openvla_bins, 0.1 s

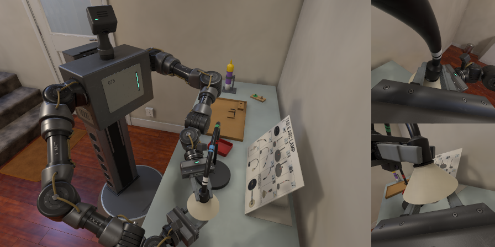R 63 294 727, 77 -39 51, 64 48 -60, 54. L 59 232 672, 20 82 -54, -98 15 -14, 32. Base. Camera 863, 0 -79 -62

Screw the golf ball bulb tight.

128 127 128 127 152 147 124 128 128 128 128 128 128 1 128 128 128
